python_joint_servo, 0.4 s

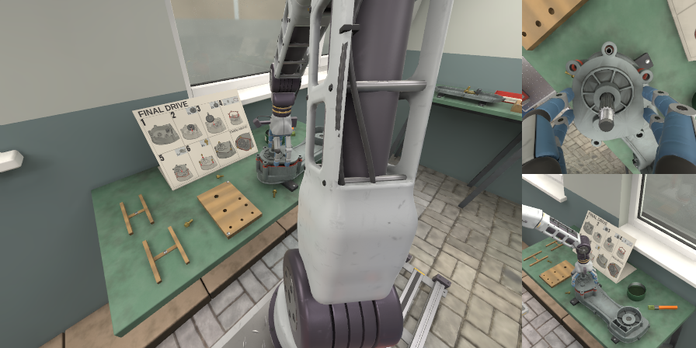R joints 35 16 114 0 50 -3, 696 -268 120, 0 0 -100, 85 -52 0, 94, tips 19 -56 147, 18 54 147, -18 59 148, -18 -62 148. Torso joints 328. Base. Head -39 40. Camera 303 136 490, 59 -48 -64, -63 -77 0
arm.servo_j([0.605, 0.287, 1.986, 0.004, 0.868, -0.059])
arm.gripper.move(0.094)
arm.move_thumb(0.019, -0.056, 0.147)
arm.move_index(0.018, 0.054, 0.147)
arm.move_middle(-0.018, 0.059, 0.148)
arm.move_ring(-0.018, -0.062, 0.148)
torso.move(0.328)
base.move(0.000, 0.000, 0.000)
head.move(-0.685, 0.699)

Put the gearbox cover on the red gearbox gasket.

arm.servo_j([0.606, 0.296, 1.995, 0.004, 0.848, -0.059])
arm.gripper.move(0.079)
arm.move_thumb(0.019, -0.043, 0.148)
arm.move_index(0.018, 0.033, 0.147)
arm.move_middle(-0.018, 0.042, 0.150)
arm.move_ring(-0.018, -0.043, 0.150)
